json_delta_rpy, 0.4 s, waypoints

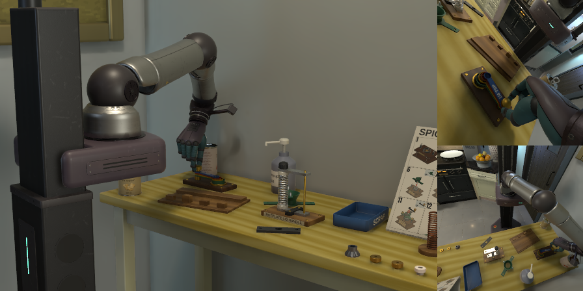R 497 289 826, -1 1 -100, -84 -54 0, 8, tips 19 30 124, 15 61 125, 7 45 63, -10 43 56, -22 42 51. Base. Camera -663 -1308 1281, 60 77 -19, 79 -62 0

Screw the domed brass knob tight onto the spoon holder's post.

{"arm": {"position": {"x": 1.0, "y": -2.2, "z": 0.1}, "rotation": {"roll": -0.2, "pitch": -0.1, "yaw": -0.2}, "grip": 0.10, "thumb": {"thumb_x": -0.4, "thumb_y": -2.8, "thumb_z": 0.1}, "index": {"index_x": -0.1, "index_y": 2.4, "index_z": 0.1}, "middle": {"middle_x": -0.1, "middle_y": -0.5, "middle_z": 0.3}, "ring": {"ring_x": -0.3, "ring_y": -0.6, "ring_z": 0.2}, "little": {"little_x": 0.4, "little_y": 0.0, "little_z": 0.0}}, "base": {"forward": -0.1, "left": 0.0, "turn_left": 0.0}}
